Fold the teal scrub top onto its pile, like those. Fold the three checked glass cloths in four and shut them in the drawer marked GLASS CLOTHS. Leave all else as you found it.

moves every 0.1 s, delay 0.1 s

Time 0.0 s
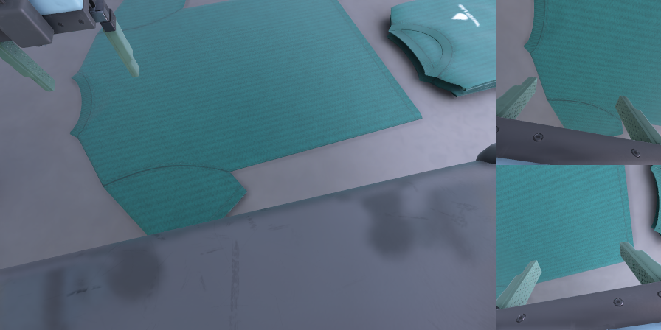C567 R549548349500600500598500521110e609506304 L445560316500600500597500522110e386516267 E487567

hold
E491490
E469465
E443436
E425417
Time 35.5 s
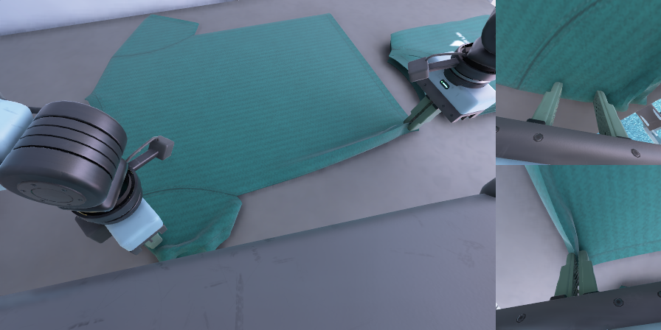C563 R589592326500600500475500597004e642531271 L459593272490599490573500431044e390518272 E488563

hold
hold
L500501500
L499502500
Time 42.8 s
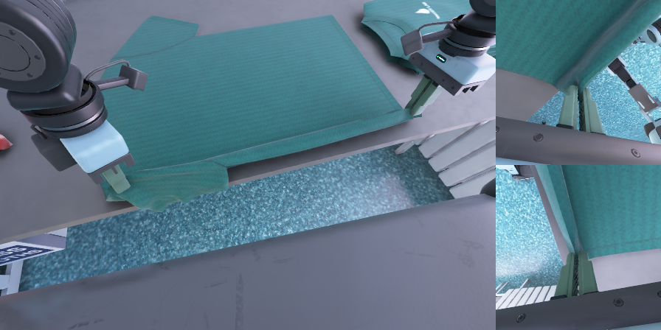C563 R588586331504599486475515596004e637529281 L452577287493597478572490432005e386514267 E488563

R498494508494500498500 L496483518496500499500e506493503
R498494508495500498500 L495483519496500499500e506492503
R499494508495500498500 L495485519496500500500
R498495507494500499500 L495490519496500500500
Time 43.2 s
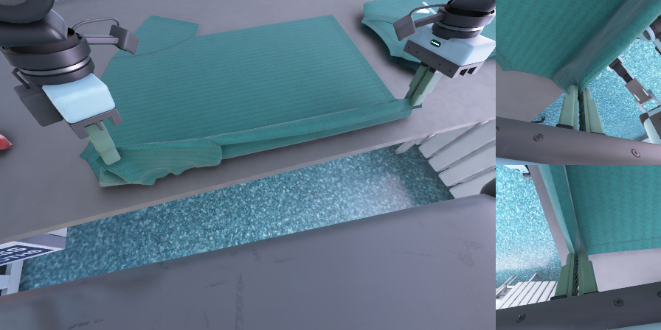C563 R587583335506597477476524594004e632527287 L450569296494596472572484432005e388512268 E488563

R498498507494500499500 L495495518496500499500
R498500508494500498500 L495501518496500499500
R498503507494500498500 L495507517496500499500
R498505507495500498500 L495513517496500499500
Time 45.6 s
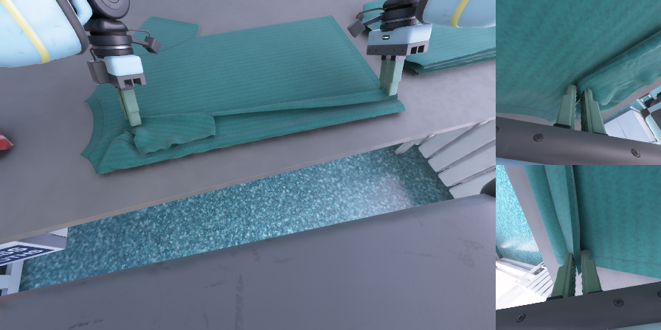C563 R583591348514582445480557580017e604531309 L442591328500586448570463439018e411532286 E488563

R500498502500500501509 L499498502500500500510
R499499502 L499499502
R499498504500500500503 L500498504499500500504
R498495508 L498492507
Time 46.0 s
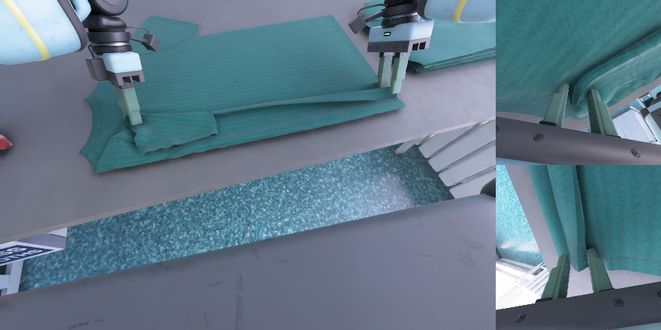C563 R583590349513582445479557580028e604530309 L441590328500586448570463439032e412532287 E488563

R497491513501500500503 L497487511500500500504
R495489517 L496483514
R495488519 L496483516501501500500
R495490517503500500500 L496488516503506498500
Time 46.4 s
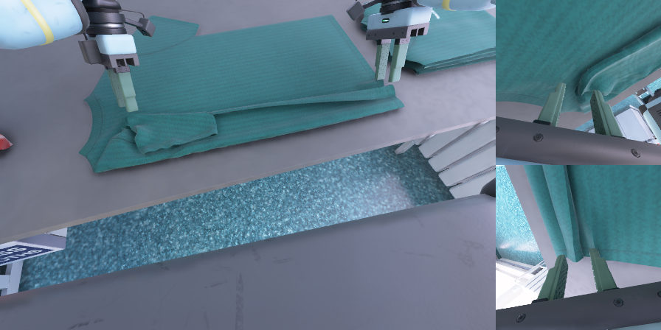C563 R581586356513583446479556580031e595530313 L440583335500586448570463439036e419530289 E488563

R494493514506500501500 L495493514505512497500e511492504
R494494513507500502500 L493495513506515496500
R493495513508501502503 L493496513506515496503
R492496513508501502500 L492497513506515496500
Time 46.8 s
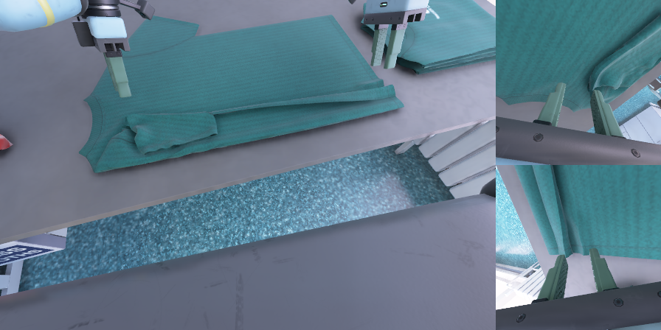C563 R579583362511588454479547586031e593528314 L437581341496590456554465424039e422527290 E488563

R491495513508500502500 L491496512506515496500
R490495512508501501500 L490496512507515496500
R489495511508501501500 L490497511507515496500
R488496510508500502500 L490498511506515496500
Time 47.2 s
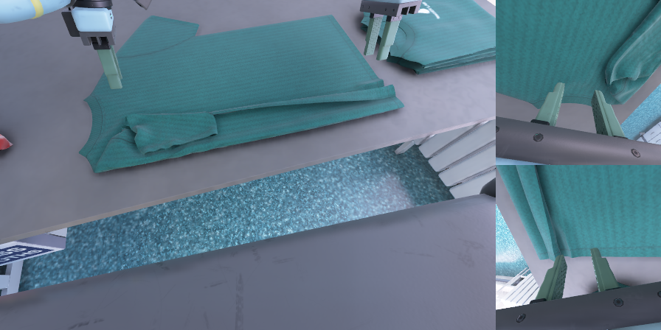C563 R574581368509593465479536591034e592526314 L433579346493594466532470410039e420525289 E488563

R488496510507501502500 L489498511506515496500
R488497509507501502500 L487498511506515496500
R486497508508501502500e502494500 L487498510506515496503
R485496508508501502500e503492497 L487498509506515496500
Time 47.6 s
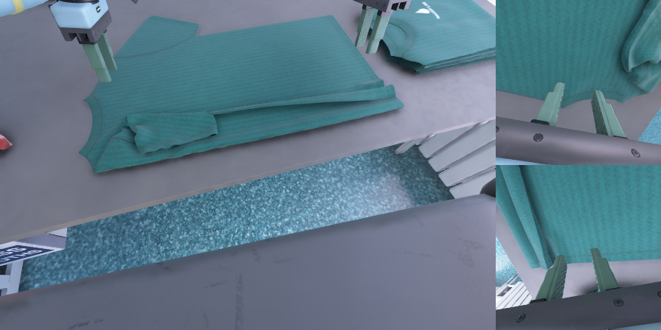C563 R570579371506596474479526594034e592525313 L428579350492597476512477404039e417525288 E488563

R485496507508500502503 L486498508507515496500
R484498506507500502500 L485499508507515496500e484494494
R484498505507501502500 L485499508506514496500
R483498504508501502500 L485499507506514496500
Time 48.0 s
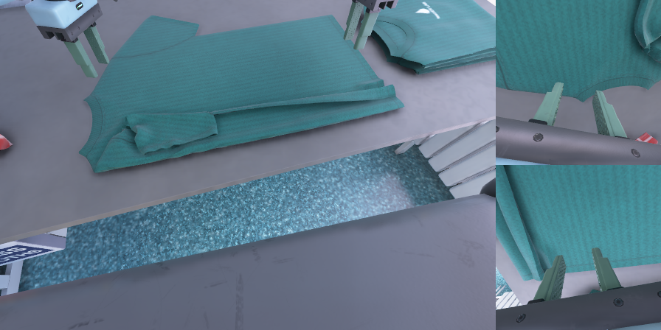C563 R562578375503599487479513597037e594522313 L421578354494599488486488402042e410522285 E488563

R483499503508501502500 L484500506506515496500
R482499502508501502500 L484500505506515496503
R483500501507501502500 L485500505506514496500
R490500500504500501500 L490499503504509497500
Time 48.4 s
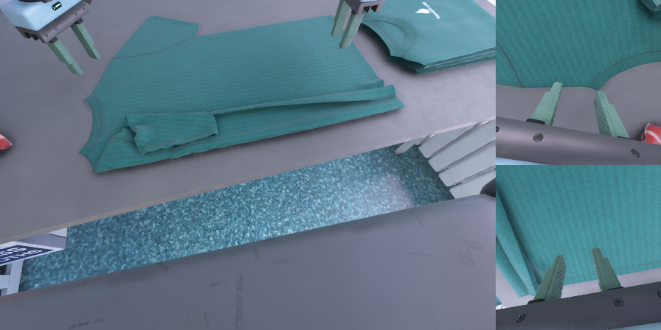C563 R555577376501600498480502598037e595521312 L415578356498600497466497406045e404523282 E488563

R497500500
R500500500
hold
hold
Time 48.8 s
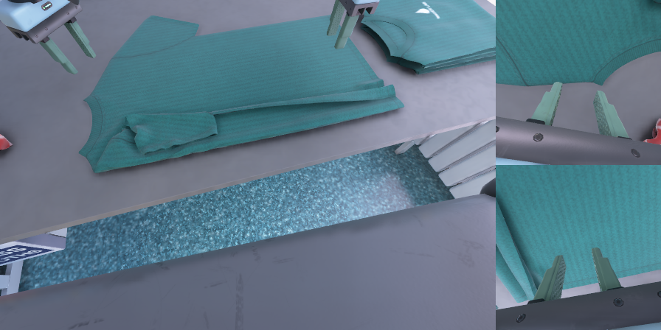C563 R553577376500600500480500598037e596521312 L413577357500600500461500408045e401523281 E488563

hold
B503498500
B509493502
B518486504
B527479505
B534474506
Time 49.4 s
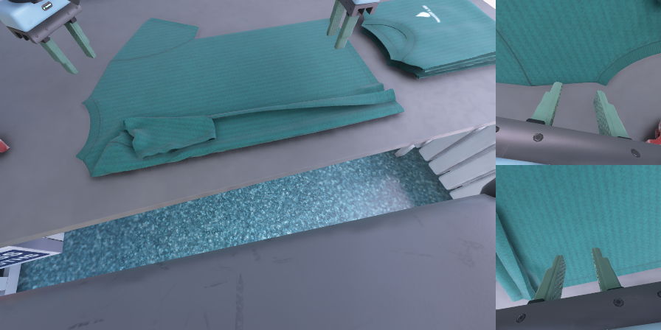C563 R553577376500600500480500598037e597521315 L413577357500600500461500408045e402523283 E488563

B538470507
B541468508
B541468508
B539470508
